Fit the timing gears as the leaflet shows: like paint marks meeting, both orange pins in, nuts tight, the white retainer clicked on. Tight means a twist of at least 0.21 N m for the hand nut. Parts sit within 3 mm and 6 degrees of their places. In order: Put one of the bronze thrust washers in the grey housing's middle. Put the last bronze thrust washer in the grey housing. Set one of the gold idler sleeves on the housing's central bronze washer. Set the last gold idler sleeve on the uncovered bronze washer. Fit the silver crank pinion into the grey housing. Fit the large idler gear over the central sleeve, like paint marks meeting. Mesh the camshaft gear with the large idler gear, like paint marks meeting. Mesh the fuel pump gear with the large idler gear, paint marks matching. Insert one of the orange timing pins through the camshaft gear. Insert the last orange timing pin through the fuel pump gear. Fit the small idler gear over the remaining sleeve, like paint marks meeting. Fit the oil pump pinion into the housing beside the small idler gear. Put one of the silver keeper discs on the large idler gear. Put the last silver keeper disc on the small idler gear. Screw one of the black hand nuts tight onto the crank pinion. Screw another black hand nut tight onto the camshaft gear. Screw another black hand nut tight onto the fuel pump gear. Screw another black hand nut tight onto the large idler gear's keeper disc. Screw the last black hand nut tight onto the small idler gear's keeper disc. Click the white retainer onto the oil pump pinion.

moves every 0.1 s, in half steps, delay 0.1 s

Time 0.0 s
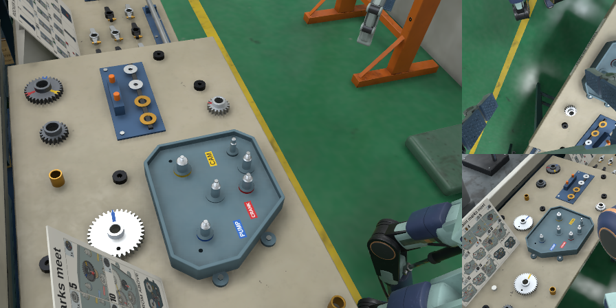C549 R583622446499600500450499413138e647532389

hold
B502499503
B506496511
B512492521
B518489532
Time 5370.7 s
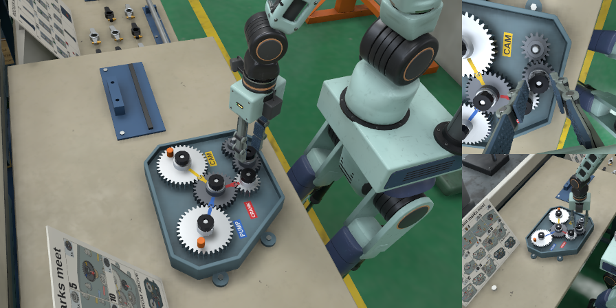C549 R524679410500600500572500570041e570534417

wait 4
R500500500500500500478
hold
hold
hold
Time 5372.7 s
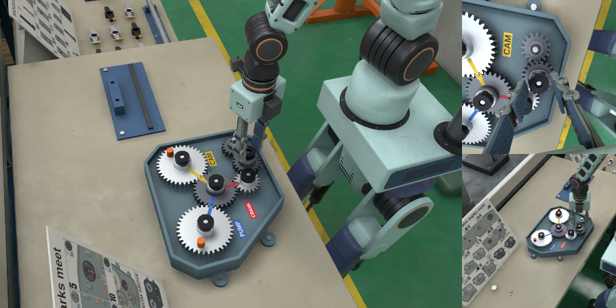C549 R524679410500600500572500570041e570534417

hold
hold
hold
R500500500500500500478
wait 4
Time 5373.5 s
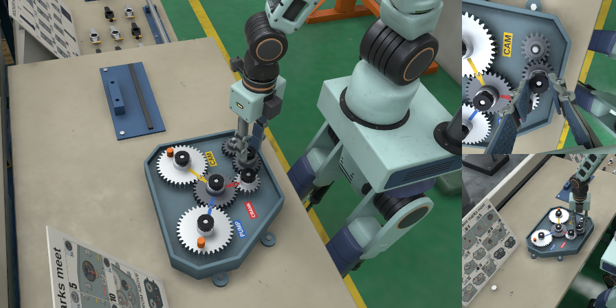C549 R524679410500600500572500570032e570534417

hold
hold
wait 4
R500500500500500500515
R500500500500500500509
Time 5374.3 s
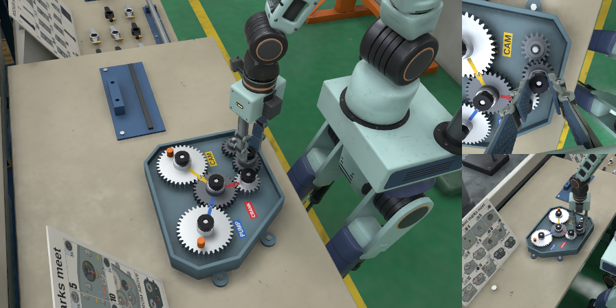C549 R524679410500600500572500570031e570534417

hold
hold
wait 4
R500500500500500500478
hold
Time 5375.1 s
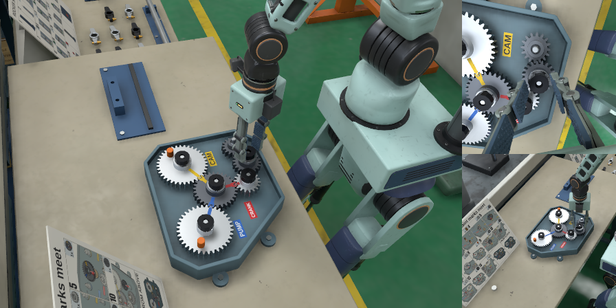C549 R524679410500600500572500570041e570534417

hold
hold
hold
hold
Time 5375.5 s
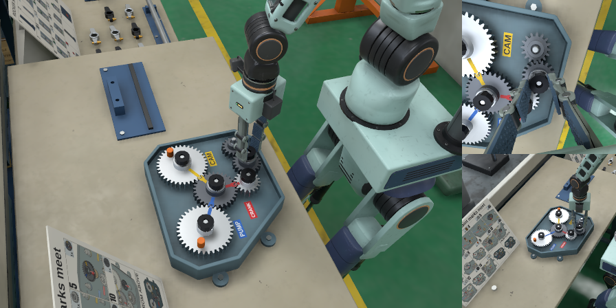C549 R524679410500600500572500570032e570534417

hold
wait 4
R500500500500500500515
R500500500500500500509
hold
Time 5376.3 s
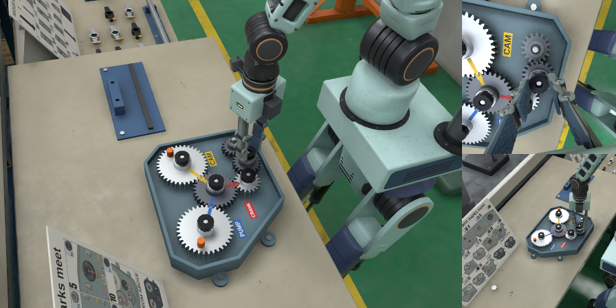C549 R524679410500600500572500570034e570534417

hold
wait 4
R500500500500500500478
hold
hold
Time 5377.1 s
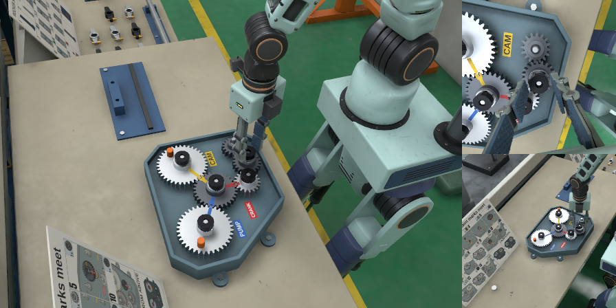C549 R524679410500600500572500570039e570534417

hold
hold
hold
hold
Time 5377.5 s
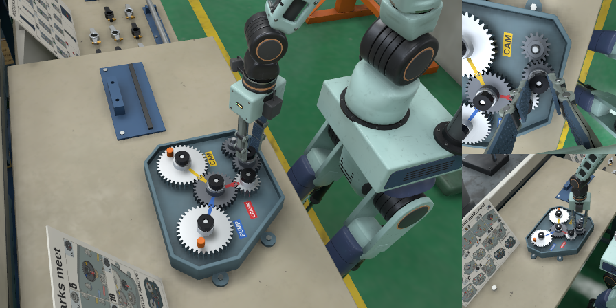C549 R524679410500600500572500570031e570534417

hold
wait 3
R500500500500500500514
R500500500500500500509
hold
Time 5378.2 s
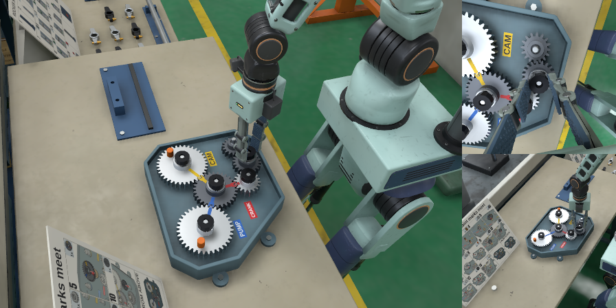C549 R524679410500600500572500570037e570534417

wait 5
R500500500500500500478
hold
hold
hold
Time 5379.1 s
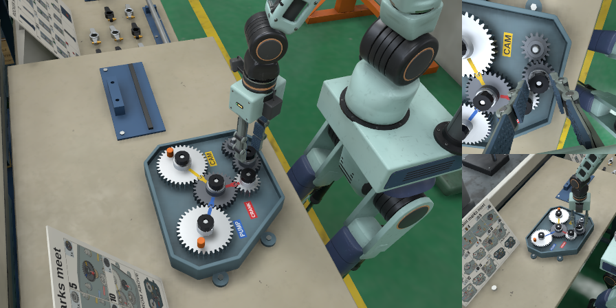C549 R524679410500600500572500570035e570534417

hold
hold
hold
hold
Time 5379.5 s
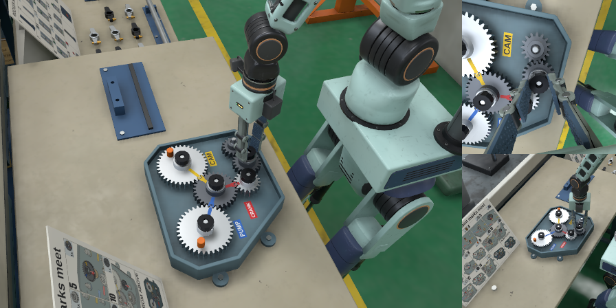C549 R524679410500600500572500570031e570534417

hold
hold
hold
R500500500500500500515
R500500500500500500509
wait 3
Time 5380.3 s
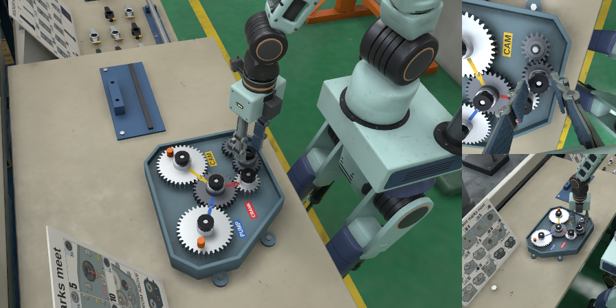C549 R524679410500600500572500570040e570534417

hold
hold
hold
R500500500500500500478
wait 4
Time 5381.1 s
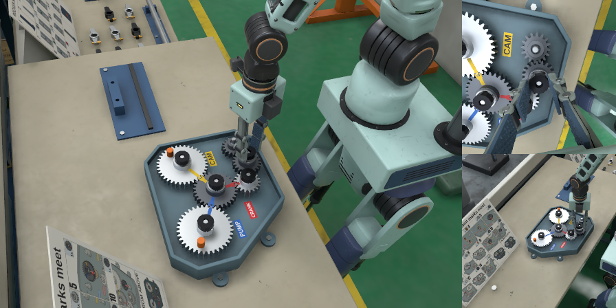C549 R524679410500600500572500570032e570534417

hold
hold
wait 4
R500500500500500500515
R500500500500500500509
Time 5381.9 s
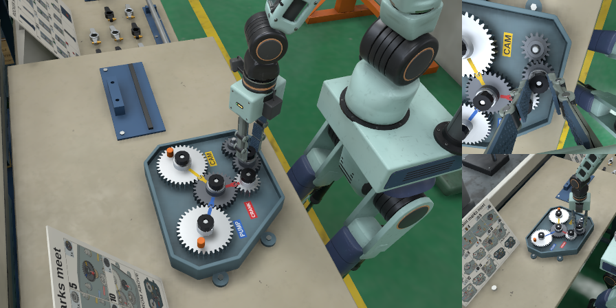C549 R524679410500600500572500570031e570534417

hold
hold
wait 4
R500500500500500500478
hold
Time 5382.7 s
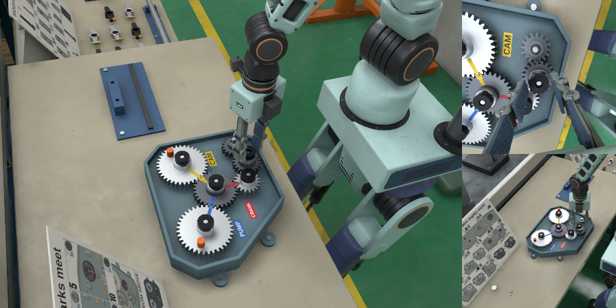C549 R524679410500600500572500570041e570534417

hold
hold
hold
hold
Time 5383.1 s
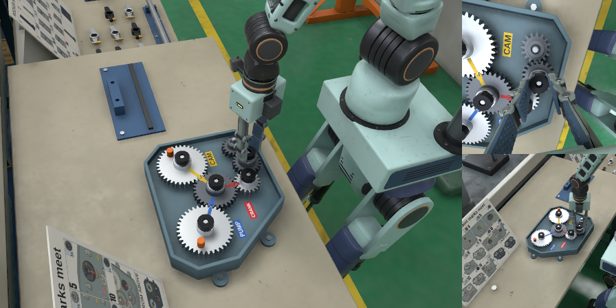C549 R524679410500600500572500570032e570534417

hold
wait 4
R500500500500500500515
R500500500500500500509
hold
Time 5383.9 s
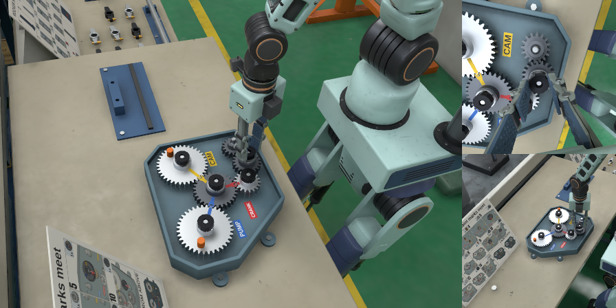C549 R524679410500600500572500570035e570534417

hold
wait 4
R500500500500500500478
hold
hold
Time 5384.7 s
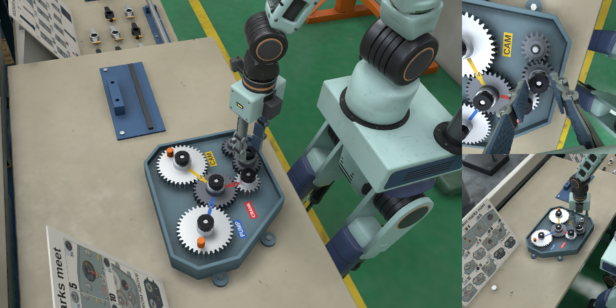C549 R524679410500600500572500570035e570534417

hold
hold
hold
hold
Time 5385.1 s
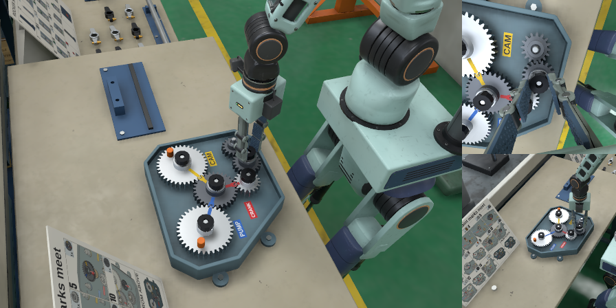C549 R524679410500600500572500570031e570534417

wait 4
R500500500500500500514
R500500500500500500509
hold
hold
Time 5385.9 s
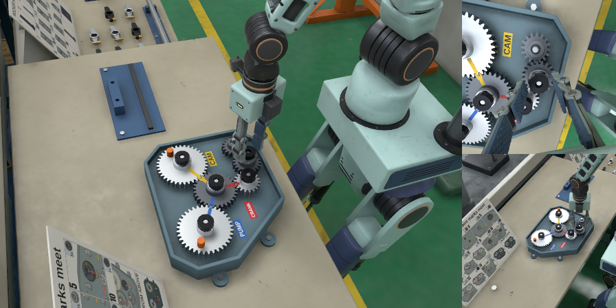C549 R524679410500600500572500570043e570534417

hold
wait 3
R500500500500500500478
hold
hold
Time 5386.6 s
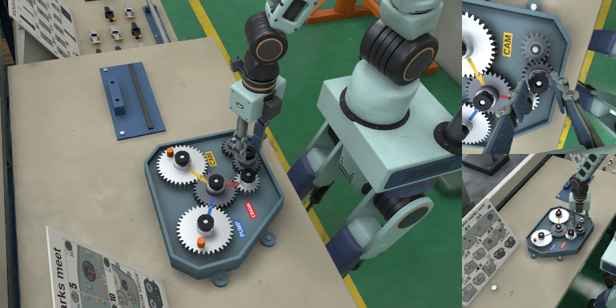C549 R524679410500600500572500570037e570534417

hold
hold
hold
hold
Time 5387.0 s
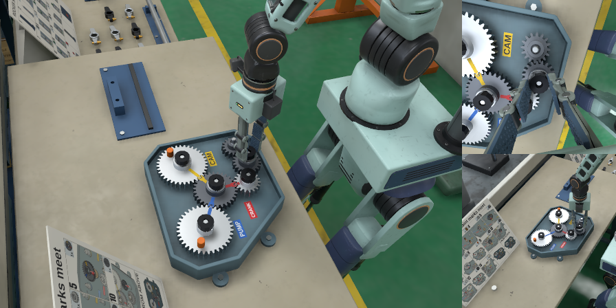C549 R524679410500600500572500570031e570534417

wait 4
R500500500500500500515
R500500500500500500509
hold
hold
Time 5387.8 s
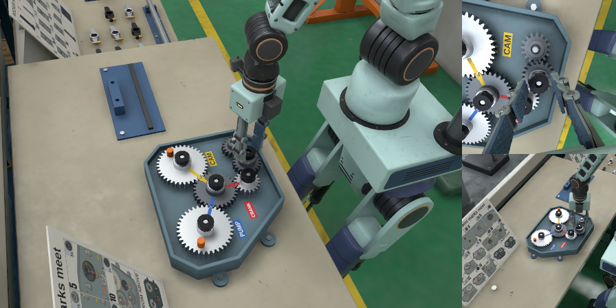C549 R524679410500600500572500570040e570534417

hold
hold
hold
hold
R500500500500500500478
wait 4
